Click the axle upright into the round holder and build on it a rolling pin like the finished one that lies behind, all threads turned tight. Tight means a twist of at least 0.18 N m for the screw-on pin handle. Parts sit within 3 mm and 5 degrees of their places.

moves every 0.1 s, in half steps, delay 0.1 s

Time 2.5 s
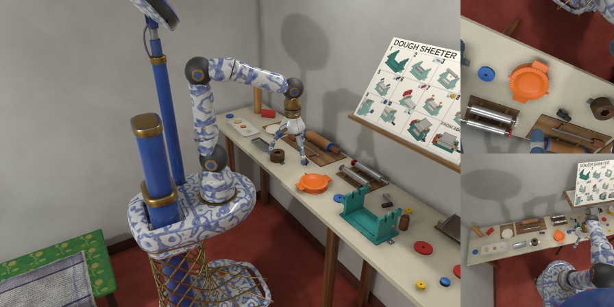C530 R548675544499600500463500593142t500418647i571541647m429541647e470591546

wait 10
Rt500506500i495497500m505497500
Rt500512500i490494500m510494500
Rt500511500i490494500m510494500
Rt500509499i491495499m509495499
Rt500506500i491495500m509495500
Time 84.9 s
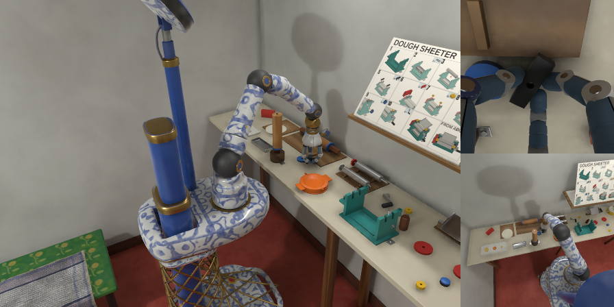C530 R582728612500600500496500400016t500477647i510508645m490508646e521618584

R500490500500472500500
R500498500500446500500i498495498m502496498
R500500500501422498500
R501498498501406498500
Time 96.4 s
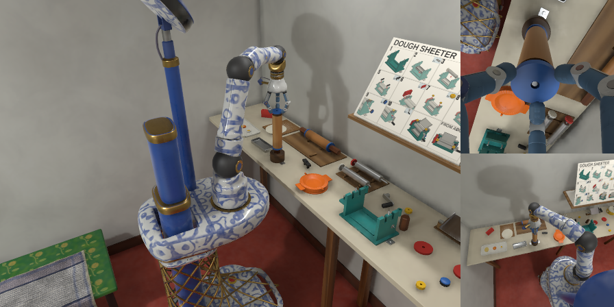C530 R545669630500600500595500533043t500468646i524514646m474515646e504597560

R501510498500536500500
R500508500500538500500
R500508500500536500500
R500508500500534500500
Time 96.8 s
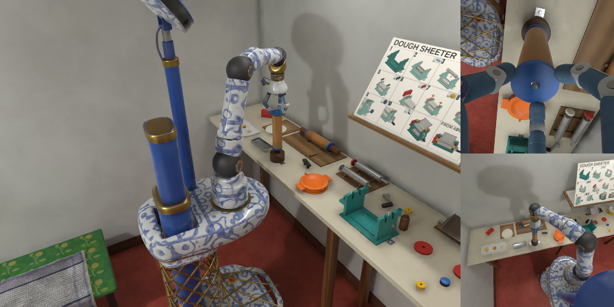C530 R545671630500600500600500509043t500468646i524514646m474515646e504597560

R500504500500522500500
hold
hold
Rt500505499i492497498m508496498
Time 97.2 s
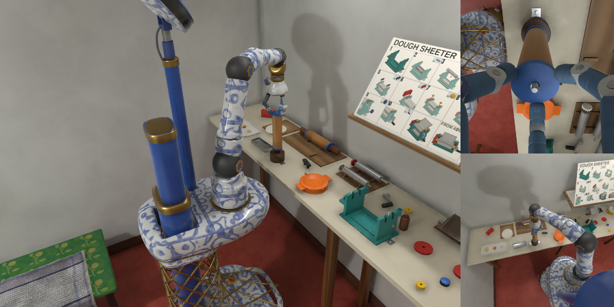C530 R545672630500600500600500496045t500467646i525514646m474515646e504597560

Rt500502499i497499499m503499499
Rt500499500i501500500m499500500
Rt500499500i501500500m499501500
Rt500498500i501501500m498501500
Rt500498500i502501500m498501500
Rt500494500i507504500m495503500
Ri508504500m495503500
Rt500497500m495503500
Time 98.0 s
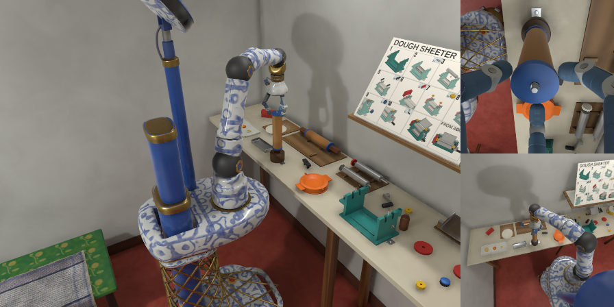C530 R545672630500600500600500496059t500461646i532518646m468518646e504597560

Ri503502500
hold
hold
R500478500
R500456500
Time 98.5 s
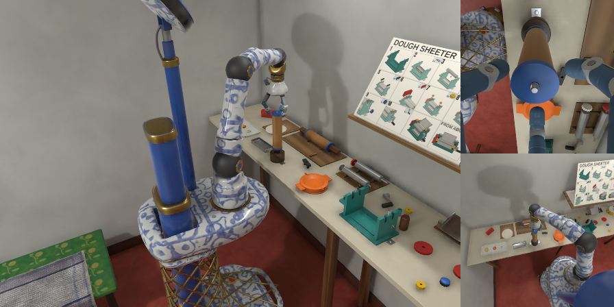C530 R545671630500600500600500496062t500461646i534519646m466519646e503597560

R500452500
R501462498
R500478500
hold
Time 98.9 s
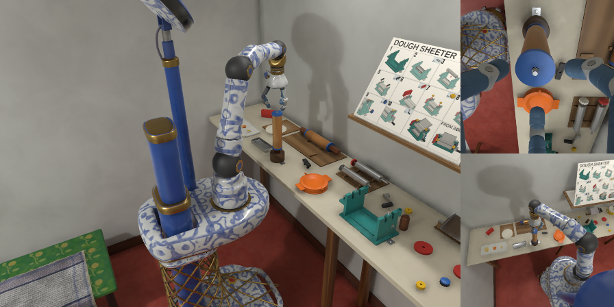C530 R545662630500600500600500496062t500461646i534519646m466520646e503597559

R500500500
hold
R503498495t500502500i498499500m502499500
R517496475501502498500t500508500i493496500m507496500
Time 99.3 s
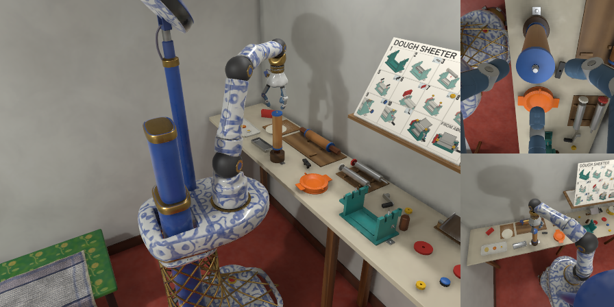C530 R545662629500600500600500496062t500461646i534519646m466520646e503597559

R536496449502506496500t500502500i497498500m503498500
R547506427503508495500t500512497i485491495m515492496
R552518416504510493500t500503500i498499500m502499500
R552526412504510493500t500503501i498499501m502499501
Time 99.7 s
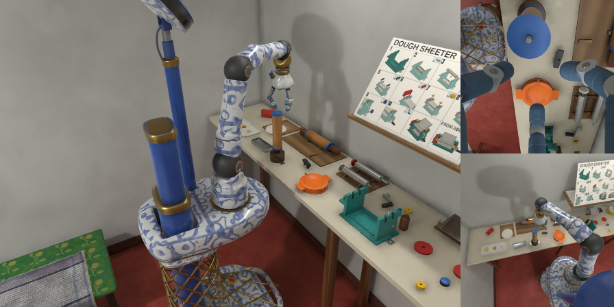C530 R554663615504600502599497490039t500471645i523513644m477514644e501594550

R553526410503510495500t500503500i496498500m504497500
R554526413503510495500t500515495i481489492m519489492
R554528413504510493500t500502500i498499500m502499500
R554528413504510493500t500496502i506504503m494504503
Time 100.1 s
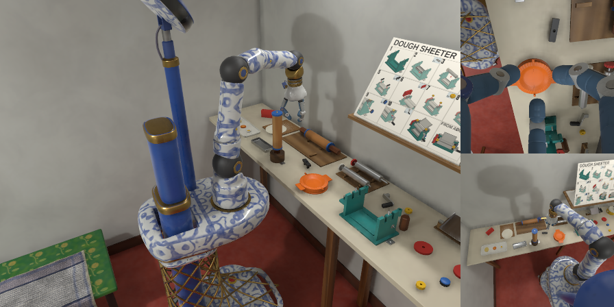C530 R565669598507600505598493483021t500479643i515508642m485509642e498592543

R552526412504510493500t500492503
R554526413504510493500
R554526413503510495500
R554526413501510494500
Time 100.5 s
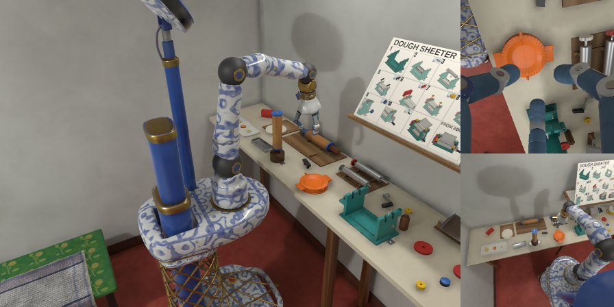C530 R577675579512599507596490476041t500472646i524514647m476514647e498592539

R552526412502510492500
R552526412504510493500
R554528413504510493500
R554528413504510493500
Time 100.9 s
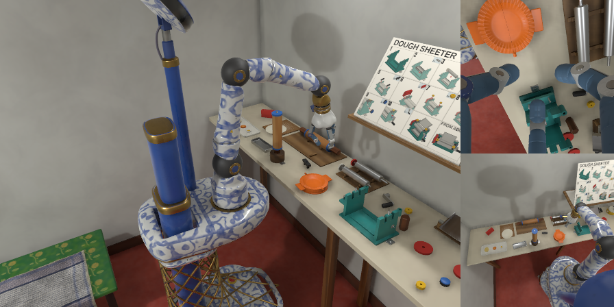C530 R588681560517598509594486469041t500471646i525514647m475515647e503593538

R552526412504510493500
R553526410504510493500
R554526413504510493500
R556526414504510493500
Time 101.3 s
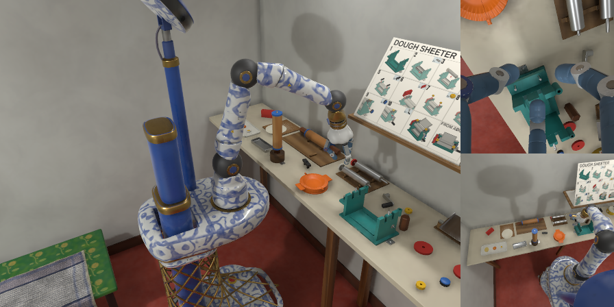C530 R602687538523597511590483460041t500471646i525515647m475515647e512595538

R556526414502510492500
R559524416504510493500
R564522420504510493500e566530488
R569522423504510493500
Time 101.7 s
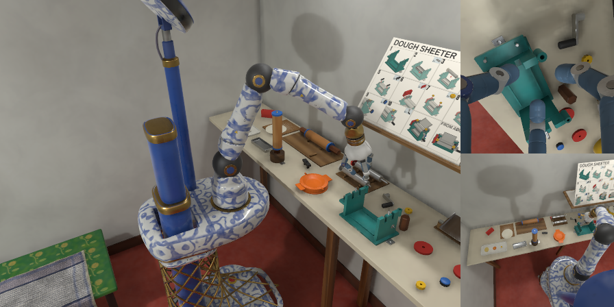C530 R613692522527595512587481454041t500471646i525515647m475515647e526600536

R574520427504510493500
R576516431505510494500
R578516436505510494500
R573520442505508494500
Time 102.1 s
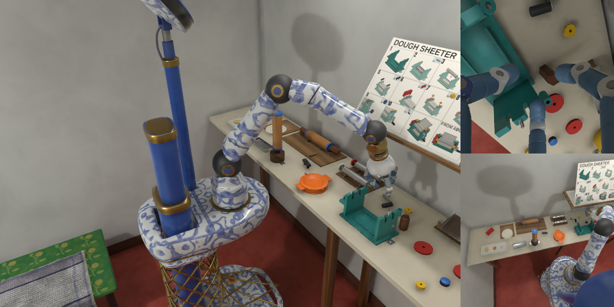C530 R632697504532594513582479446041t500471646i525515647m475515647e542611529

R563526453504506497500
R544542475500504500500
R525554494498502504500
R513556504498500508500
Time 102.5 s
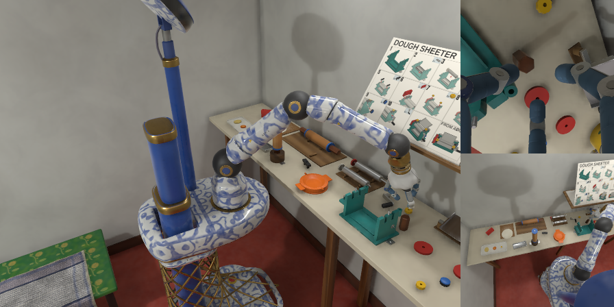C530 R641704497532594513580481443041t500471646i525515647m475515647e552622524

R508550506498500508500
R505530504
hold
hold
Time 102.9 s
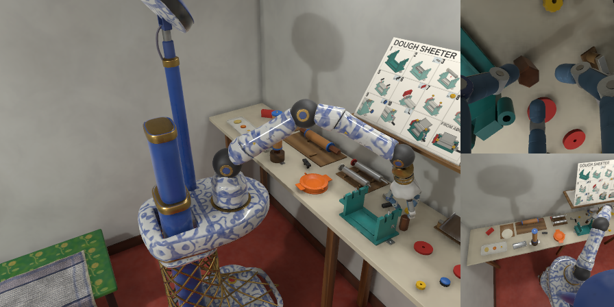C530 R643713498528595512581484444041t500471646i525515647m475515647e556626524

hold
hold
hold
R496522498496500500500
R495542496491500500500
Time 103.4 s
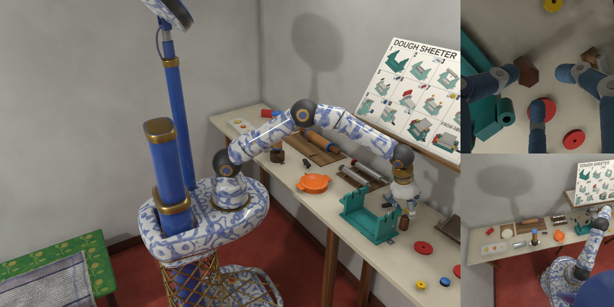C530 R642713498528595512581483444041t500471646i525515647m475515647e556627524

R497542496493500505500
R499532497496500509500
R502524501497500510500
R502520501499500511500
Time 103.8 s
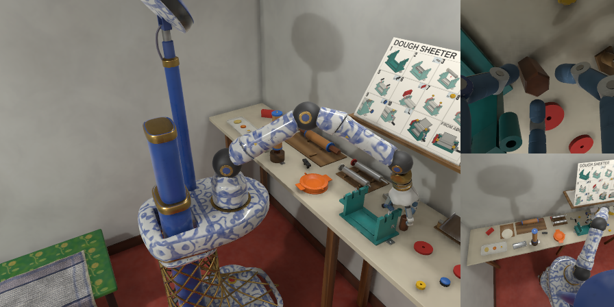C530 R642722497524597508582484445041t500471646i525515647m475515647e559631525

R503518499501500512500
R503518499501500512500
hold
hold
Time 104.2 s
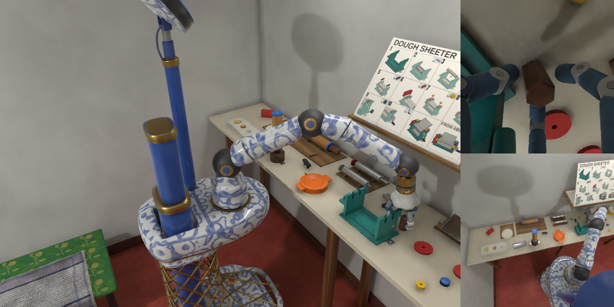C530 R642726497516598508583491445041t500471646i525515647m475515647e562637525

hold
R500500500
Rt500502500i497498500m503498500
Rt500505500i495497500m505497500
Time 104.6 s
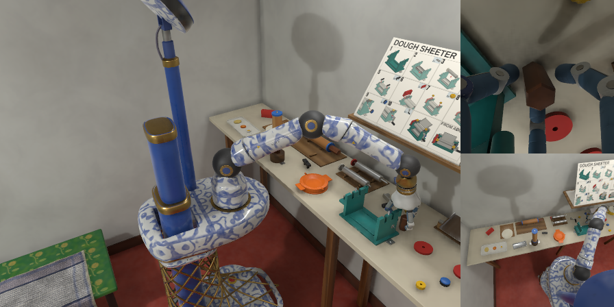C530 R642726497516598508583491445041t500472646i524514647m476514647e562637525

R500502500
Rt500504500i495497500m505497500
R500502500t500504500i495497500m505497500
Rt500504500i495497500m505497500
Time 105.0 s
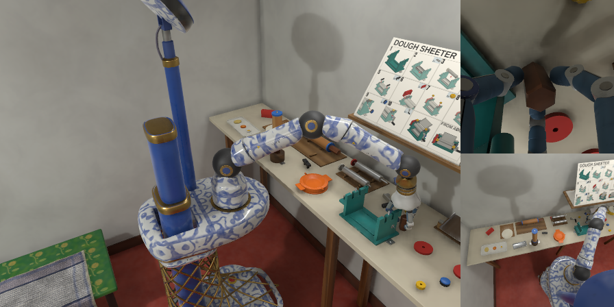C530 R642726497516598508583491445028t500477646i519511647m481511647e562637525

Rt500500501i499499499m502499499
Rt500504498i493496496m507496496
Rt500510496i486492493m513492493
R500498500t500514494i483490491m517490491
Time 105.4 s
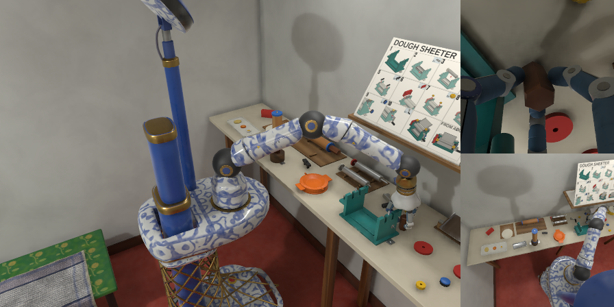C530 R642726497516598508583491445026t500478647i517510646m483510646e562637525

R497488501500500496500t500513494
R497478501500500491500i486491492
R497464501501500485500m515491492
R498456499503500481500
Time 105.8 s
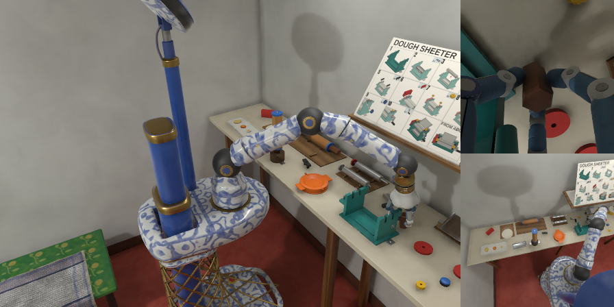C530 R642722497523597508582486445024t500478646i516510646m483510646e559632525

R498450499504500487500
R500452500506500496500
R502472501506500501500
R500490500
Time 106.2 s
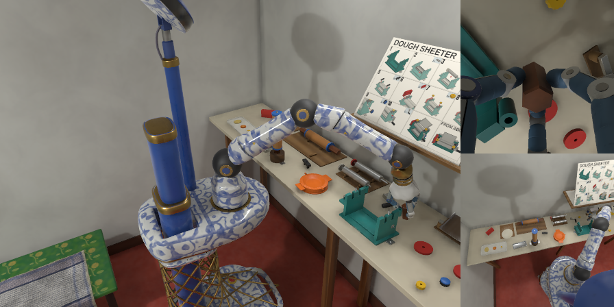C530 R642713497528595512581484444024t500478646i516510646m483510646e555626524

hold
Rt500513494i487490493m514490492
R500494500
R496466498501500494500
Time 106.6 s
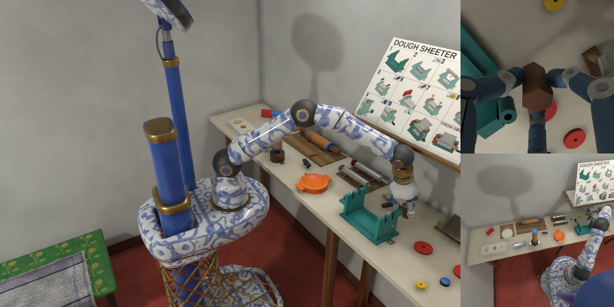C530 R642712497528595512581484444024t500478646i516510646m483510646e555626524

R487436498501500489500
R467426513503500490500e453442519
R448434533503500495500e440434531
R432450553500498500500
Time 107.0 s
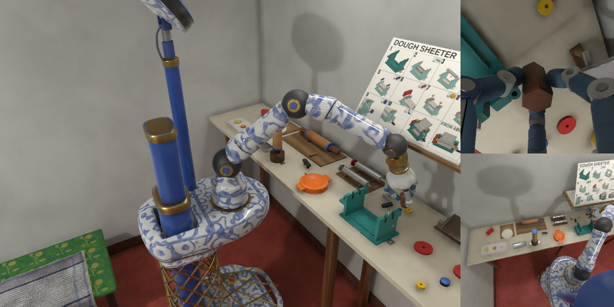C530 R636698500535593514580479443024t500478646i516510646m483510646e545614527

R422466564498498504500
R418474571499498506500i488489493
R417476573499498506500
R421476575498498508500
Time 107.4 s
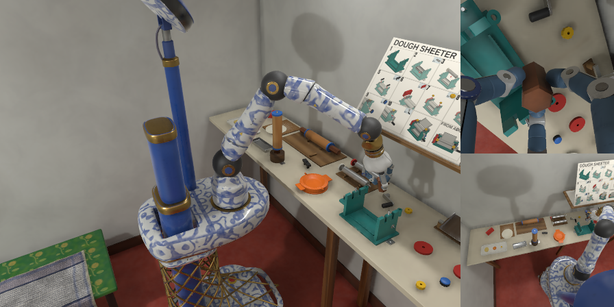C530 R618692515533594513581479445024t500478646i516509646m483509646e528601534

R425474579498498508500
R432474585498498508500
R436474589498498508500
R443474594499498506500
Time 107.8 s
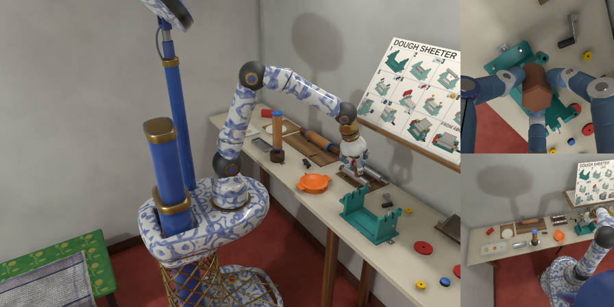C530 R603686533529595512582482446024t500478646i516509646m483509646e511594537

R448472597499498506500
R454472598499498506500i488490493m513490492
R458474600499498506500
R458472600499498506500
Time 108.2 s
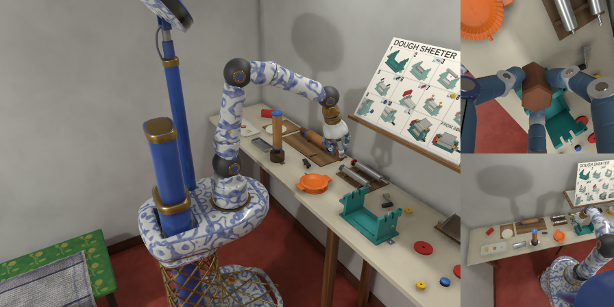C530 R593680555525596511584484447024t500478646i516509646m483509646e501592537

R458472600499498506500
R458474600499498506500
R456472599499498506500
R453470595499498506500
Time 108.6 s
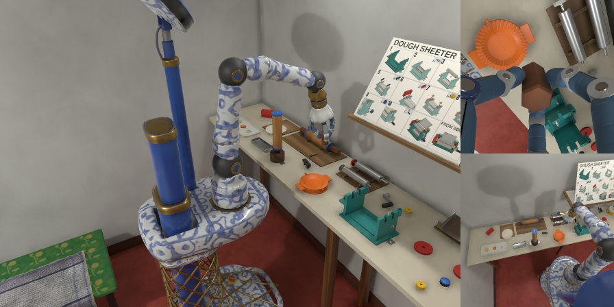C530 R582673579521597509585487449024t500478646i516509646m483509646e498592538

R451468594500498504500
R448468592502498505500t500515493i489490493m512490493
R443466588499498506500
R441462584499498506500
